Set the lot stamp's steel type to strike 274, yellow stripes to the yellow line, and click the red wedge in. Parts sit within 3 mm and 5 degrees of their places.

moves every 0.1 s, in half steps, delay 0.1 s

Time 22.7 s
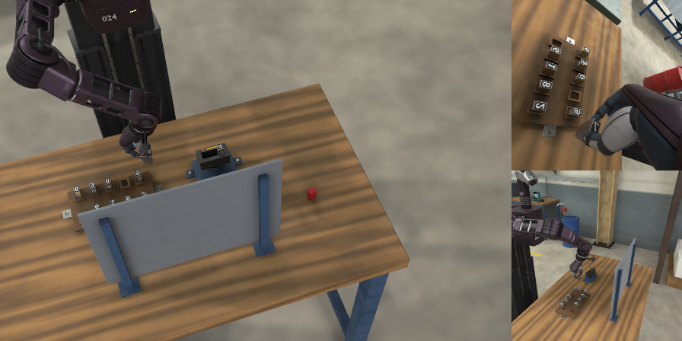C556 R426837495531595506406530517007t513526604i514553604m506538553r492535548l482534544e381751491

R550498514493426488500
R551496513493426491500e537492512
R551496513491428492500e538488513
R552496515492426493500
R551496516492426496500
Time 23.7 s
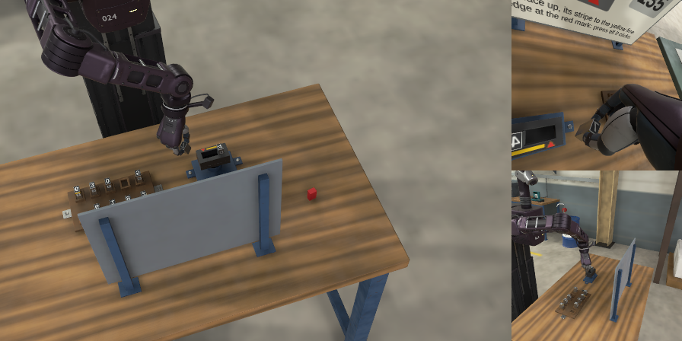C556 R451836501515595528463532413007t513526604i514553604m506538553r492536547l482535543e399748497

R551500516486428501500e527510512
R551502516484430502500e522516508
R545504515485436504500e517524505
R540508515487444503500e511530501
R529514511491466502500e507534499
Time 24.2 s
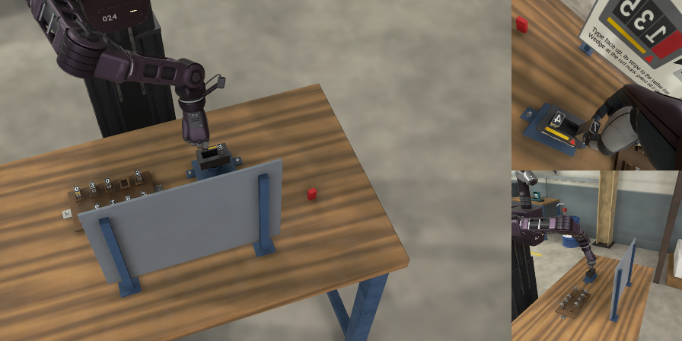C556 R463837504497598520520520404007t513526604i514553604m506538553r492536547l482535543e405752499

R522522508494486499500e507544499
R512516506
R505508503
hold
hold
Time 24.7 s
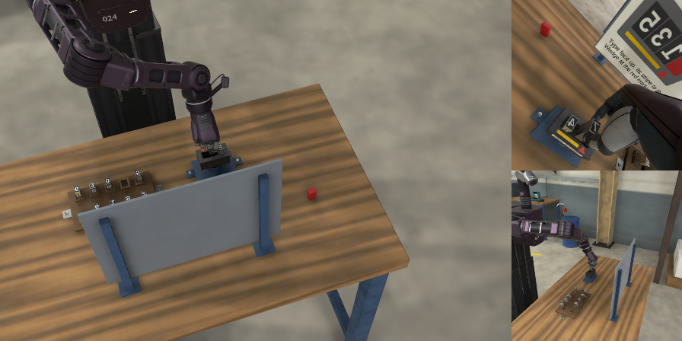C556 R467840505495599516530517406007t513526604i514553604m506538553r492536547l482535543e406760499

R500498503
R502498503
R507500505498500501500e504510502
R508504507497500502500e508518504
R507506505e503524500
R505504503e502520499
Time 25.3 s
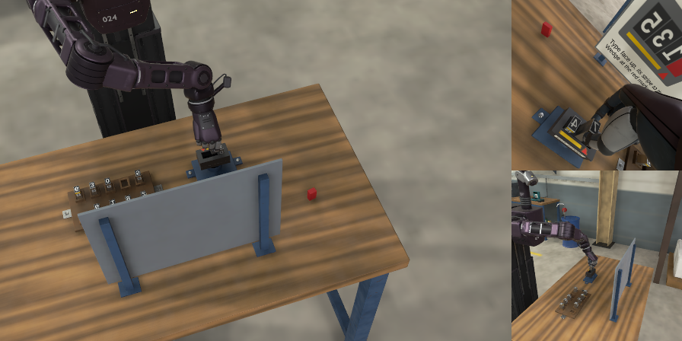C556 R468841505494599515530516406007t513526604i514553604m506538553r492536547l482535543e407762500

R501506502e496522498
R500504500t502511497i501490497e496518498
R500504497e492520496
R502502499497500500500e496516498
R500506503493500498500e504512502
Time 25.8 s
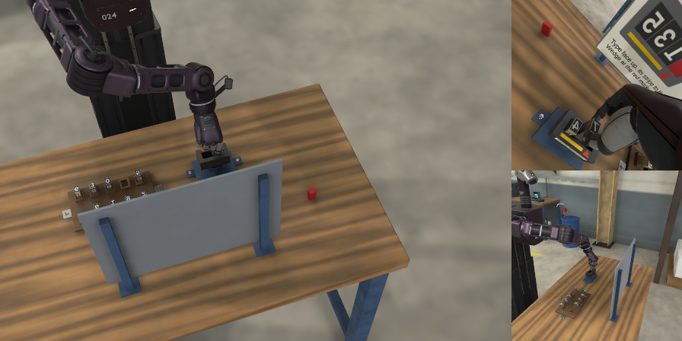C556 R469842505494599515530516406007t514526604i513554605m506538553r492536547l482535543e406766499

R501504507488500497500e505506503
R499506511483500495500e502518503
R500508513482500494500e504528505
R501508512485500494500e508518507
R502510509486500496500e516506510
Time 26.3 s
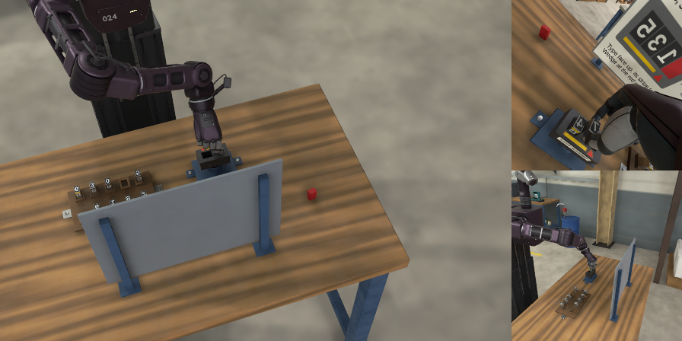C556 R469844506497600503530504405007t514526604i513554605m506538553r492536547l482535543e407771500

R501510507
R502510506
R502510503
R501510502
hold
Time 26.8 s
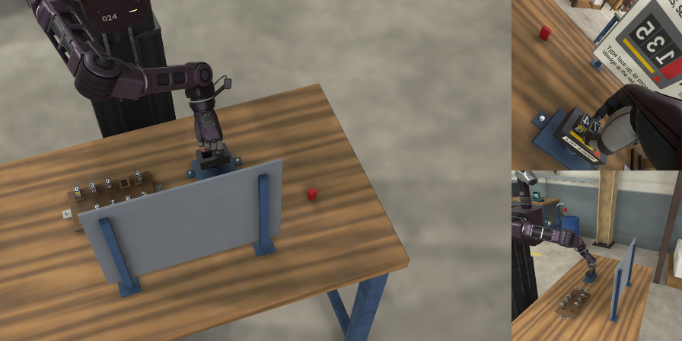C556 R469847507498600498530499405007t513526604i513554605m506538553r492536547l482535543e409772501

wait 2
Rt501506499i501494499
Rt500501500i500499500
Rt500498500i500502500
Rt500496500i500504500
Rt500493500i500506500m500499502r500500501l500500501
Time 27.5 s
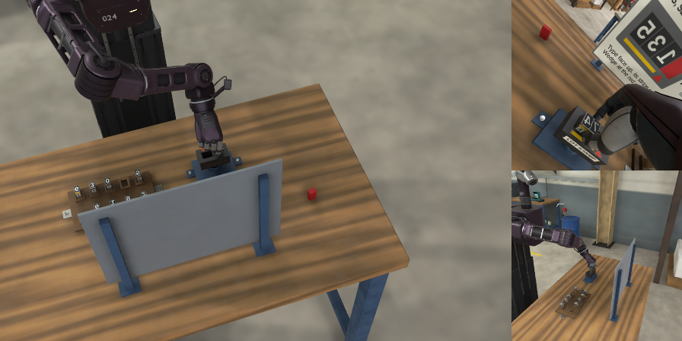C556 R469847507498600499530499405010t513524604i513556605m506538553r492536547l482535543e409773501

Rt500493500i500506500m500500505r500500503l500499503
R500500503m500500506r500499503
Rm500500505r500498505l501499504
R500494503m499500505r500500503l500500503
R501478502m499499504r500500503
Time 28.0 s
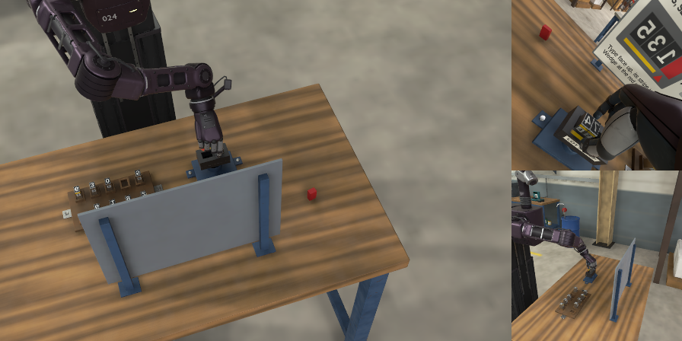C556 R469847507498600499530499405020t513517604i513562605m506537559r492534551l482533547e409773501

R495462497r500500503
R477454487m500500501r500500502l500500501e479450483
R456458473r500499502l501499502
R434474458t500499500e457424478
R421490448502500499500e442434475
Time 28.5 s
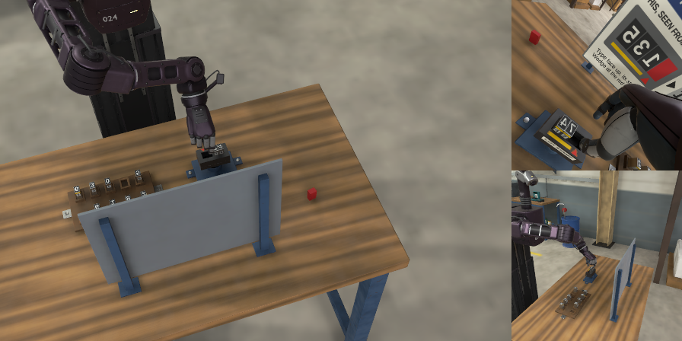C556 R463838503499600498530499405020t513517604i513562605m505537562r492534555l482533549e405765498

R414500443e427458471
R411508442e415484470
R411508442e407498472
R414510446e399506475
R414514446e405506483
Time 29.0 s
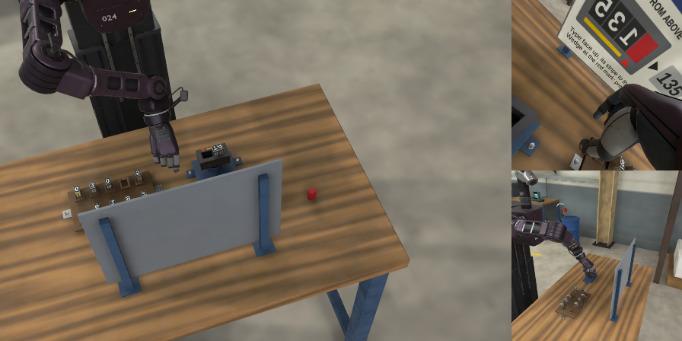C556 R441839489500600499530499405021t513516604i513562605m505537562r492534555l482533550e386755492

R422518449502500499500e407510489
R435522457e411532494
R451528467e429542497
R472530481e459542499
R488526494e478532502
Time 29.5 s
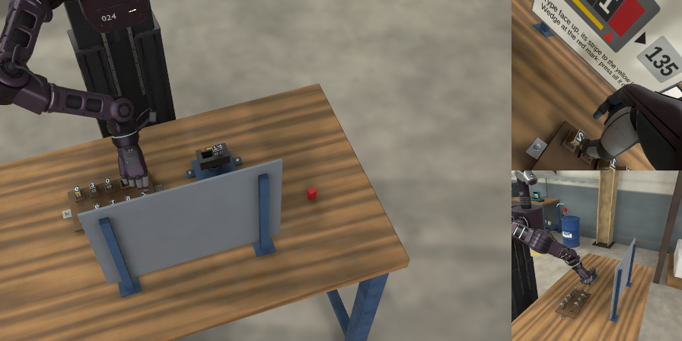C556 R424845478500600500530500405021t513516604i513562605m505537562r492534555l482533550e364761489

Re490520500
R501502502
hold
hold
R501506502
R502514503
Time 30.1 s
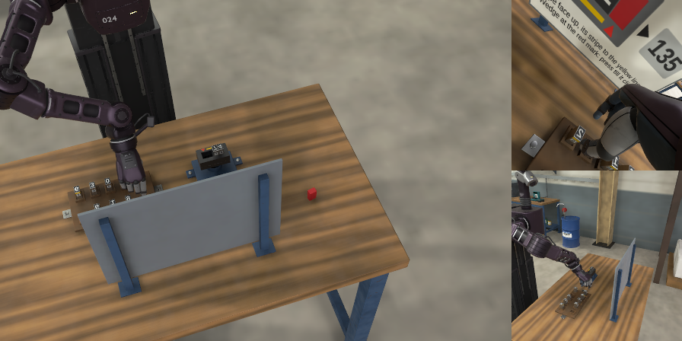C556 R424847477500600500530500405021t513516604i513562605m505537562r492534555l482533550e361765489

R502522503500498500500
R502526503
R501528504
R502528503e504528502
R502524503e497530502
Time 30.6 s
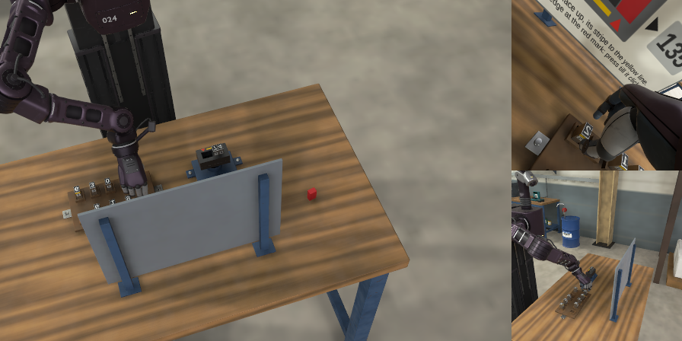C556 R424853477500600500531500405021t513516604i513562605m505537562r492534555l482533550e362769489

R501516502e492528503
Re491514502
R500502503
hold
Rt500511500i500490500
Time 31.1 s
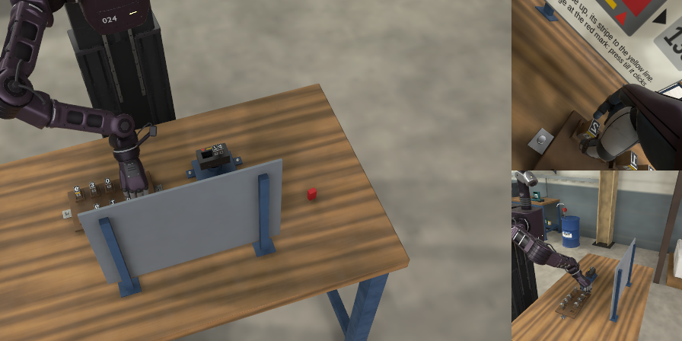C556 R424857477500600500531500405021t513516604i513562605m505537562r492534555l482533550e361774490

hold
Rt500511500i500490500
Rt500503499i500497499
Rt500507498i501493498m500500498r500500498l500500498
Rt501511497i502488496m500500497
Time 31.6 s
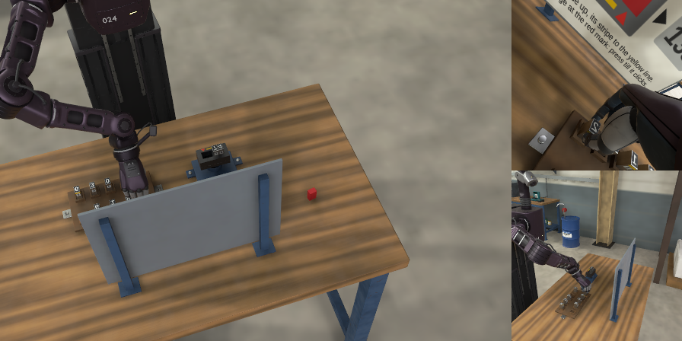C556 R424857477500600500531500405009t513524604i513554605m505537562r492534555l482533550e361774490

R501490502t501511497r500500497
R501476502t501512496i502488496m500500497l501500498
R502456503m500500497r500500498
R502438503501500502500r500500498l501500498
R517428512504500502500t501512497m500500497r500500498l500500498
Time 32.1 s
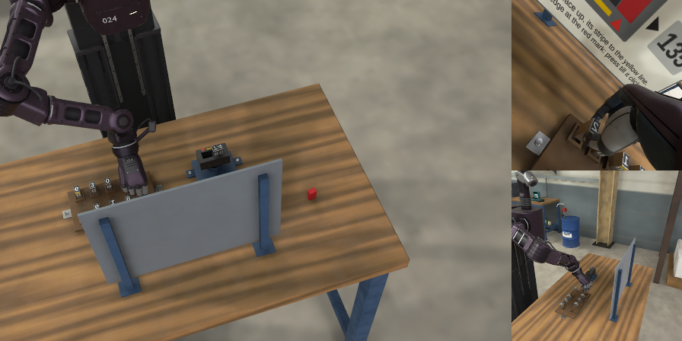C556 R424851478500600500531500405007t513526604i514553605m505537557r492533552l483533547e360771490

R539430527507500502500
R563444545508500504500m500500498r500500498l500500498
R579460555508500504500m500500498r499500498
R587476559508500504500e596474506
R587488559511500504500e605474514
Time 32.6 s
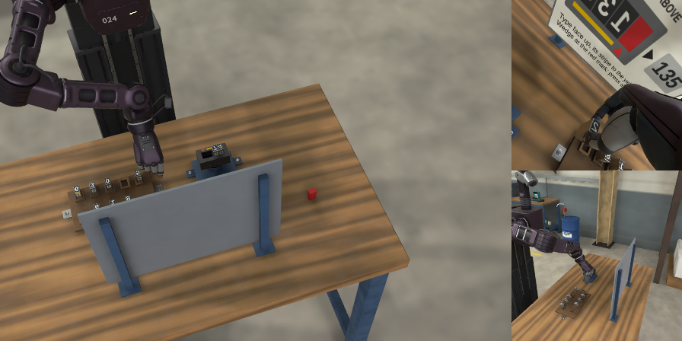C556 R437837486498600506531506405007t513525604i514553605m505537554r492533549l482533544e369762489

R587494559511500504500m500501499r500501499l500501499e599482519
R587496559510500503500e591504522
R579498555507500502500e580512524
R570506550507500502500e570518524
R551514539e552518520
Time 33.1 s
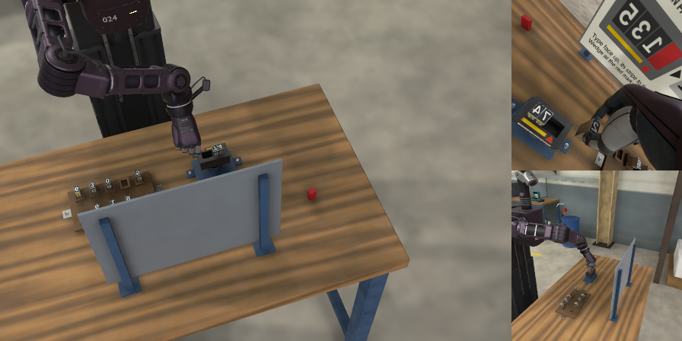C556 R458837500495599514531515406007t513526604i514553605m505538553r492534548l482534543e393760493

R531520524503500500500t502512496r500501499l500501499
R514518512
R504510505
hold
hold
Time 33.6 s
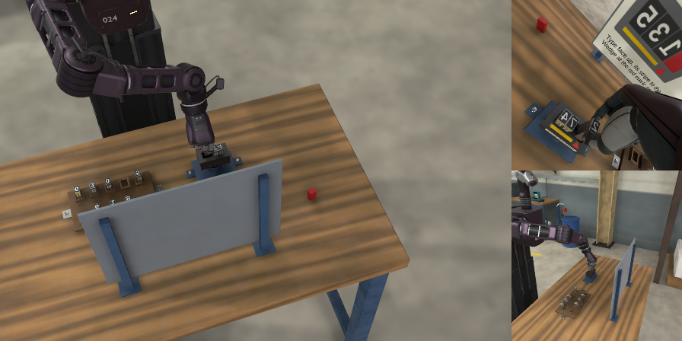C556 R464840504494599516530517406007t513526604i514553605m505538553r492535547l482535543e401764497

Rr500501500
R501498502
R504500502
R508502504500498500500
R508504504
R505506503
R502506503
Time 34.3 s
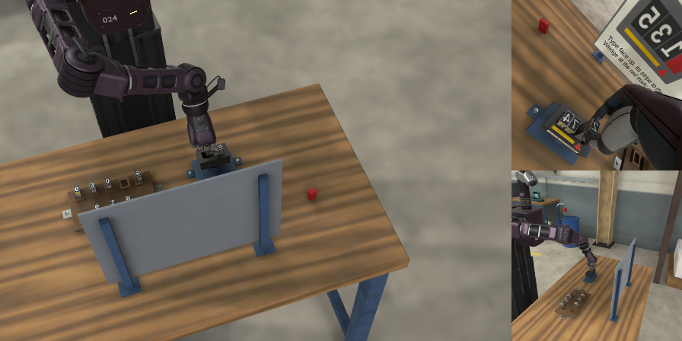C556 R465841504494598516531517407007t513526604i514553605m505538553r492536547l482535543e402765497

R501506502
R502504499
R500502497498500501500
R500502500494500499500
R499504506490500497500
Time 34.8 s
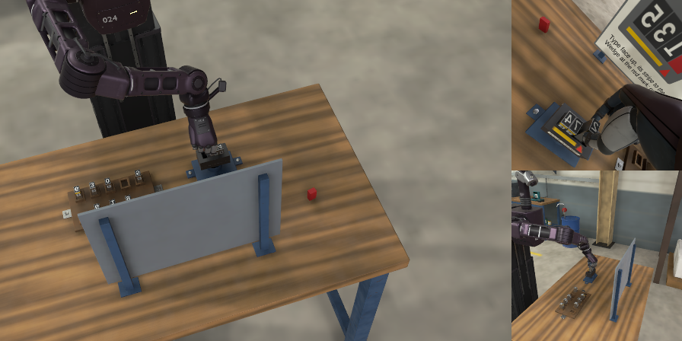C556 R465842504494599516531517407007t513526604i514553605m505538553r492536547l482535543e403766497

R499506508486500496500
R499508511482500494500
R501508512482500494500
R501510512486500496500e511520507
R503510508490500497500
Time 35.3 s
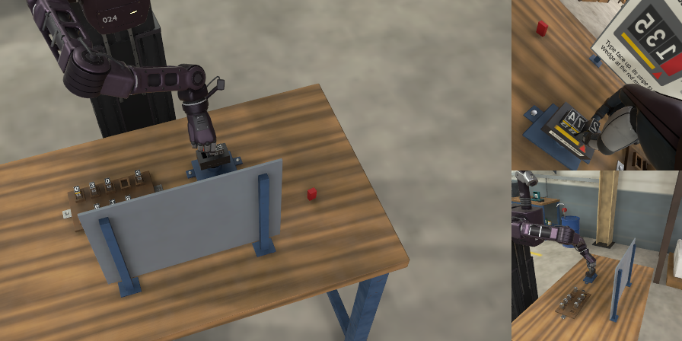C556 R465844505498600504532505405007t513526604i514553605m505538553r492536547l482535543e405767498

R502510506
R502510503
R502510503e497518500
Re497520500
R500502503
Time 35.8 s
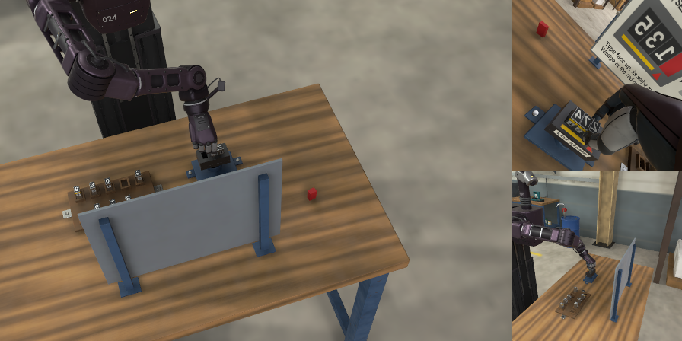C556 R466847505499600500532500405007t513526604i513553605m505538553r492536547l482535543e406771499

R501500502
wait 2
Rt501509498i501491498
Rt500503499i500497499
Rt500499500i500501500
Rt500497500i500503500
Rt500495500i500505500
R500500503t500492500i500508500m500499504r500500501l500500502
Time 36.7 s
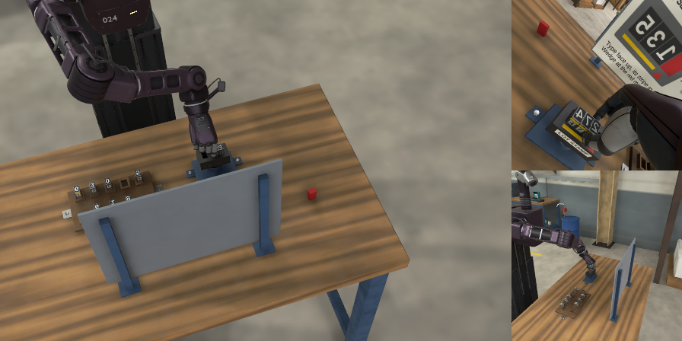C556 R466847505499600500532501405010t513524604i513555605m505538553r492536547l482535543e405772499

Ri500506500m500500505r500498505l500499503
Rt500496500m500500505r500499504l500498505
R501498502m500500505l500499503
R501486502m500499504r500500502e502478499
R501470502m500499504l500500501
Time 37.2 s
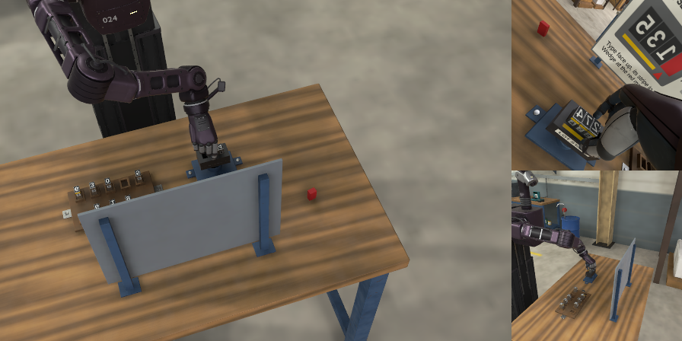C556 R466847506499600500532501405021t513516604i513562605m505537559r492534551l482533547e405772499

R500452503e500452497
R500440503r500500503l501499503
R500436503e498434501
R498440501i499500500e503430508
R500450500e501442507
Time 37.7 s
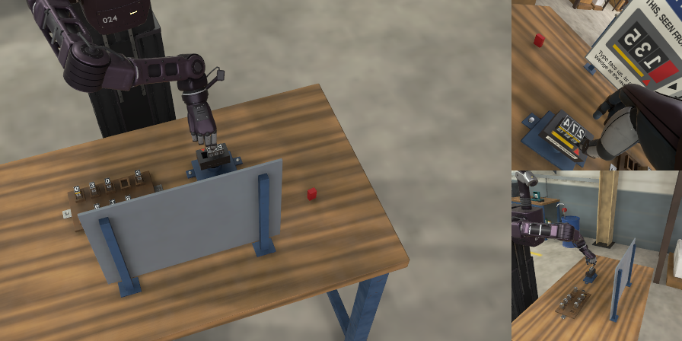C556 R466836506499600500532501405021t513516604i513562605m505536562r492534555l482532549e406761499

R500462503
R500478503
hold
hold
hold
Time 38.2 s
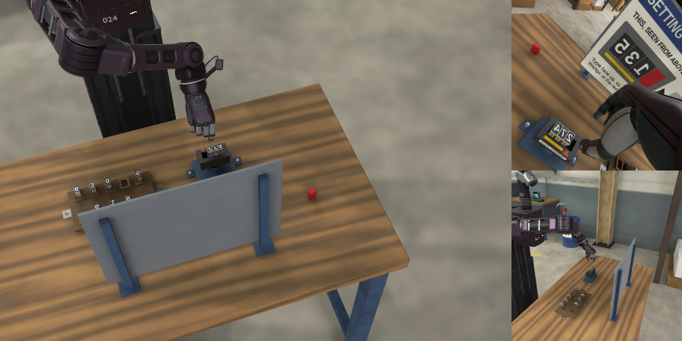C556 R466828506499600500532501405021t513516604i512562605m505536562r492534555l482532550e405752500

B500502500
B499508499
B498516499
B497524498
B496532498
B496539497
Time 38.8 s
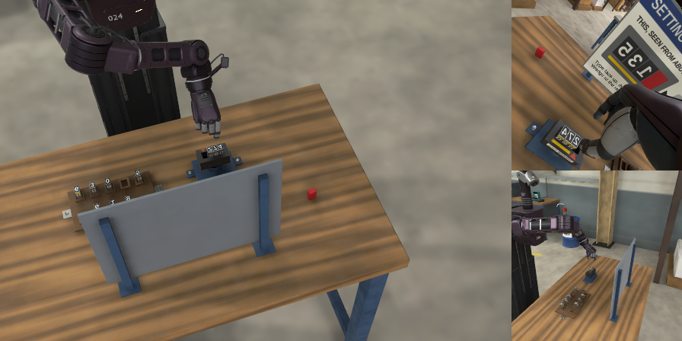C556 R470828508499600500531501405021t513516604i512562605m505536562r492534555l482532550e411752503

B495546496
B494552496
B494556496
B493562495
B493566495
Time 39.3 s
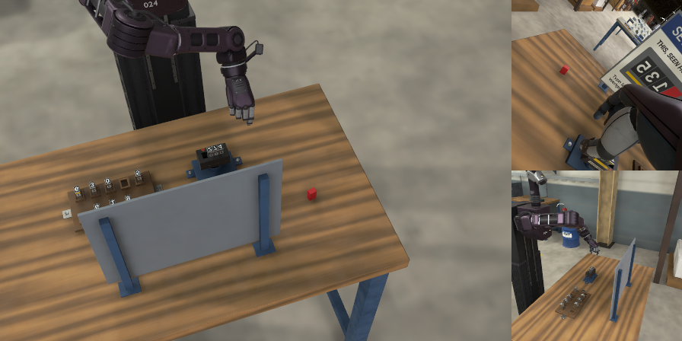C556 R492828520499600500530501405021t513516604i512562605m505536562r492534555l482532550e432752515

B493567495
B492570495
B492570495
B492570495
B492568495
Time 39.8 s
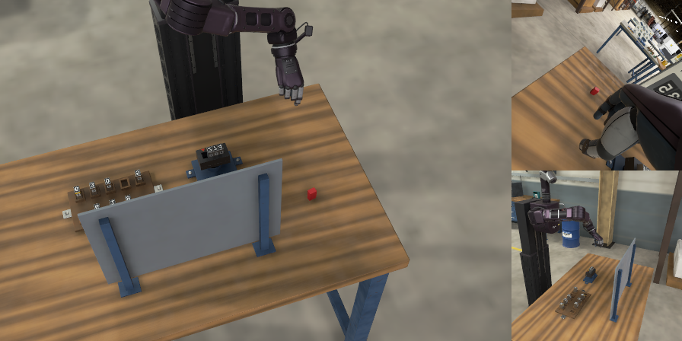C556 R523828537499600500528501404021t513516604i512562605m505536562r492534555l482532550e463752533

B493565495
B493562495
B494558495
B494552496
B495546497
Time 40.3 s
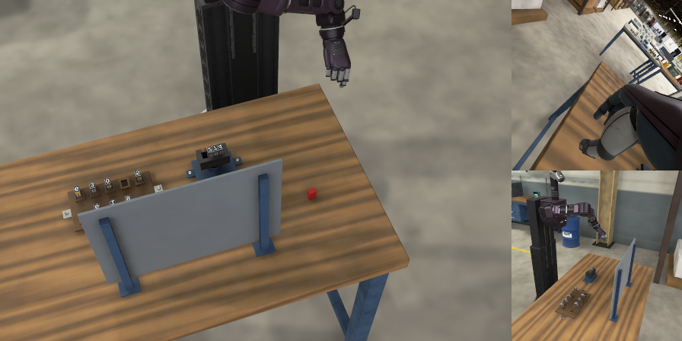C556 R553828552499600500526501404021t513516604i512562605m505536562r492534555l482532550e493752549

B495540497
B496532497
B497525498
B499517499
B499508499
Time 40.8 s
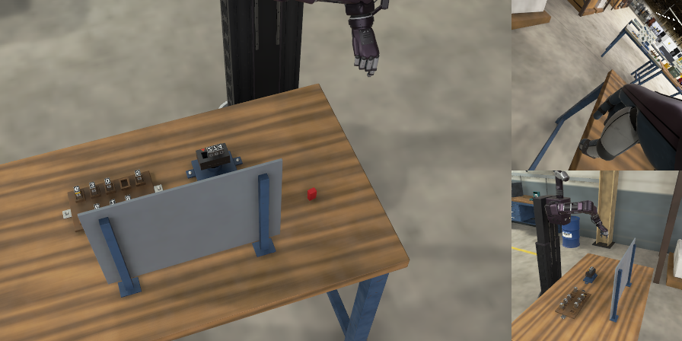C556 R571828560499600500525501403021t513516604i512562605m505536562r492534555l482532550e510752558

B502505499
B507513499
B513525497
B519536495
B525545494
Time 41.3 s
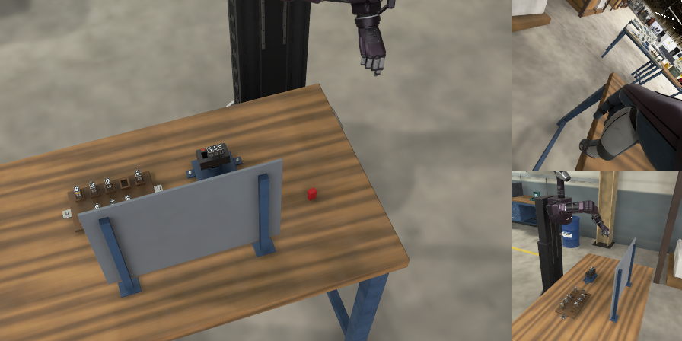C556 R576827560500600500525500403021t513516604i512562605m505536562r492534555l482532550e517752558

B528551494
B529554494
B528551494
B526547494
B521540494
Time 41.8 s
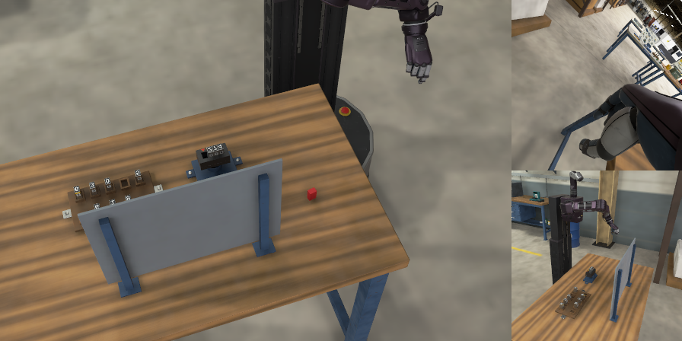C556 R606828553499600500523501403021t513516604i512562605m505536562r492534555l482532550e545752553

B516530496
B510518498
hold
hold
hold
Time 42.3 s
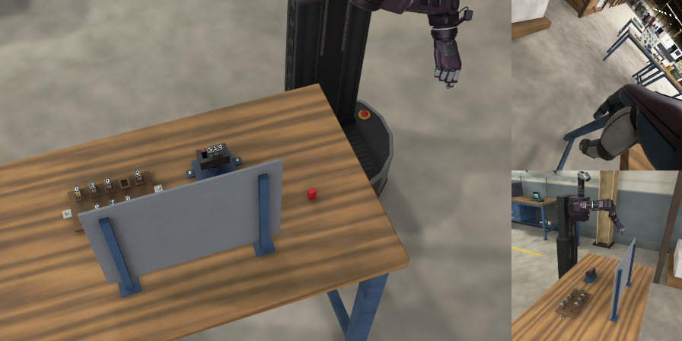C556 R621828549499600500521501402021t513516604i512562605m505536562r492534555l482532550e559752550

hold
hold
hold
hold
hold
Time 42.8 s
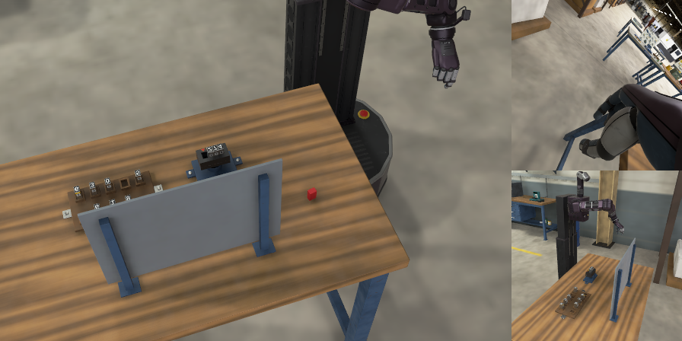C556 R620828549499600500521501402021t513516604i512562605m505536562r492534555l482532550e559752550

R487500493500506500500e494490499
R471504479500512500500e491474502
R453506466500518500500e484462502
R439506454500524500500e472468497
R425508444500530500500
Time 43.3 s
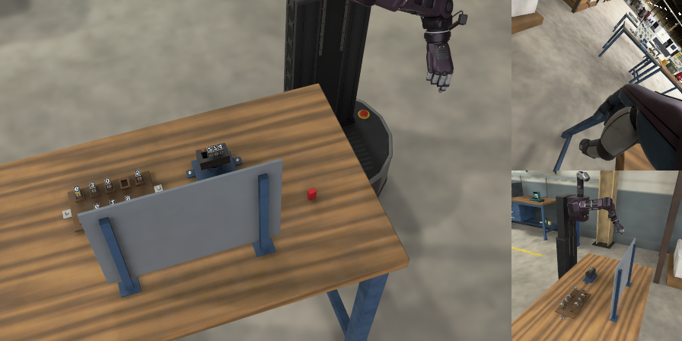C556 R615829545499600500514501401021t513516604i512562605m505536562r492534555l482532550e557748550

R416510439500534500500
R411510435498536501500
R411510435498536501500
R414512436498536501500
R414512436500536500500
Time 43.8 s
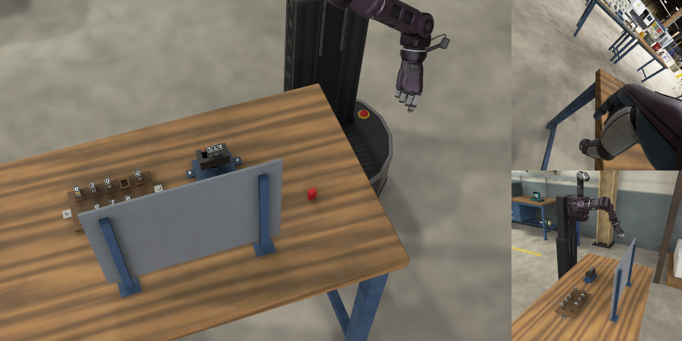C556 R594831530499600501486500401021t513516604i512562605m505536562r492534555l482532550e543747546

R414510436500536500500
R412510434498536501500e448506495
R411510435498536501500e452506497
R414510436497534500500
R414510436498536501500
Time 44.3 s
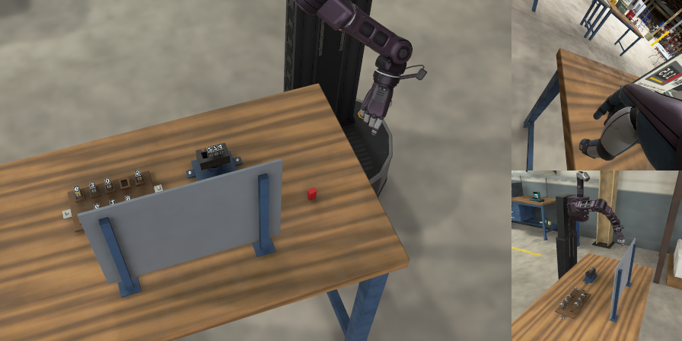C556 R571834513500600501456500410021t513516604i512562605m505536562r492534555l482532550e529749544

R414510436498536501500e453528499
R412510434498536501500e457526501
R411512435500536500500
R414512436500534500500
R416514439498534501500
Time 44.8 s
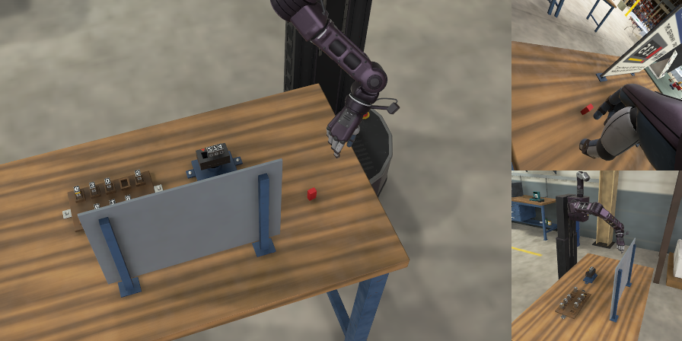C556 R548837496500600501430500428021t513516604i512562605m505536562r492534555l482532550e518755544

R427520446497530500500
R440526456497526500500
R462530471498516501500
R482528486
R495518497
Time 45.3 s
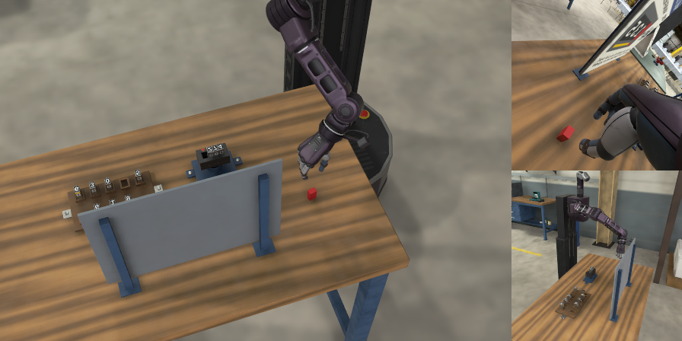C556 R531843484500600501415500447021t513516604i512562605m505536562r492534555l482532550e517764544

hold
hold
R502498503
hold
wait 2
R502498503
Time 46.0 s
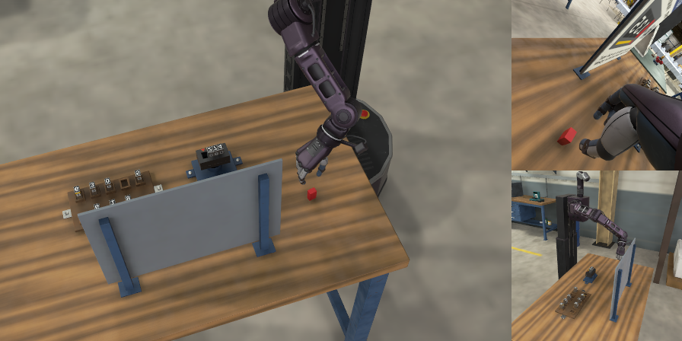C556 R530846483500600500415500447021t513516604i512562605m505536562r492534555l482532550e517766544

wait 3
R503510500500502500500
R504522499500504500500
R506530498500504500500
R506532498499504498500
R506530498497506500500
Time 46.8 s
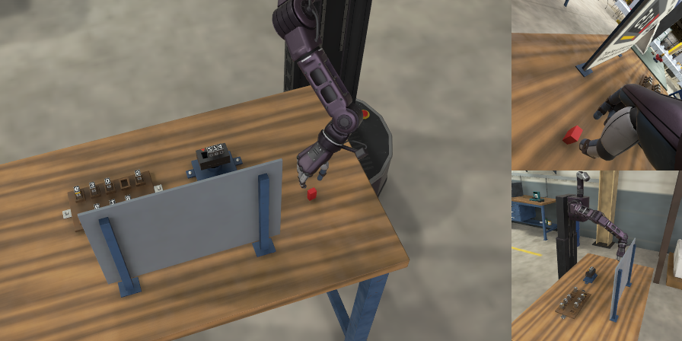C556 R531850482500600500414500449021t513516604i512562605m505536562r492534555l482532550e520769543

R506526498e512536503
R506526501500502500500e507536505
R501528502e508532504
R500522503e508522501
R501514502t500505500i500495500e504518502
